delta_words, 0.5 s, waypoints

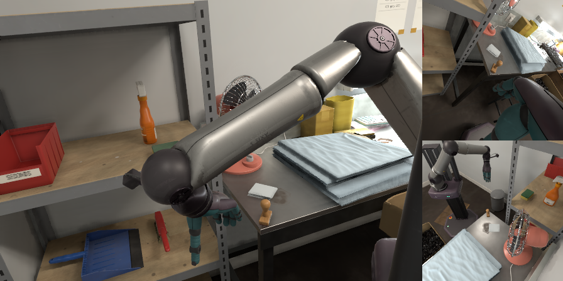R -37 391 441, 0 100 0, 44 0 90, 96, tips 15 -12 123, 21 106 124, 4 106 125, -13 107 122, -28 104 102. Camera 1382, -3 38 93, 100 8 0

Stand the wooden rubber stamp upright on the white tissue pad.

R right 0 close 25i495500500m502437454r503433449l508432471
